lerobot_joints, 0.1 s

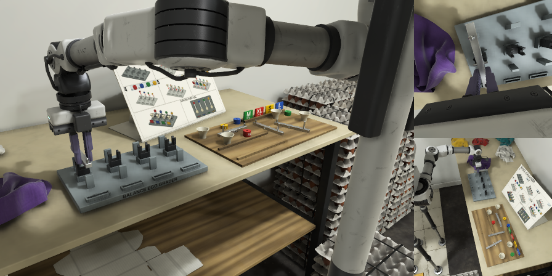R joints -93 100 105 78 77 77 6, 581 497 85, 0 0 -100, 20 -98 0, 13. Torso joints 651. Base. Camera -153 518 423, 84 -38 -39, -41 -91 1
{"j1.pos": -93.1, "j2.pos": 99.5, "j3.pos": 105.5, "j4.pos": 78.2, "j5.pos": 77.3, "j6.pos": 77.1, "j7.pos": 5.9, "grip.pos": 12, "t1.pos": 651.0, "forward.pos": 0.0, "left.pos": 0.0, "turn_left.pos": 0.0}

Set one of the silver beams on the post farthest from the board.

{"j1.pos": -92.9, "j2.pos": 99.0, "j3.pos": 105.8, "j4.pos": 78.0, "j5.pos": 77.6, "j6.pos": 76.6, "j7.pos": 6.0, "grip.pos": 7, "t1.pos": 651.0, "forward.pos": 0.0, "left.pos": 0.0, "turn_left.pos": 0.0}
